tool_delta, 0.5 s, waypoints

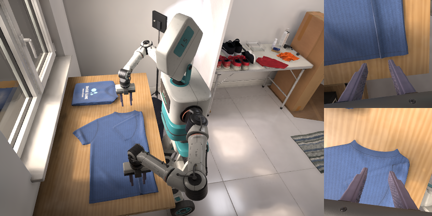R -205 1061 1174, 0 100 1, 97 0 23, 50. L -75 1062 568, 0 100 0, 98 0 20, 50. Base. Camera 1951, 3 68 73, 100 -5 0

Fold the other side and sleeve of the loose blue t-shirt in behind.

R463412464504512482500 L503435475500500499500
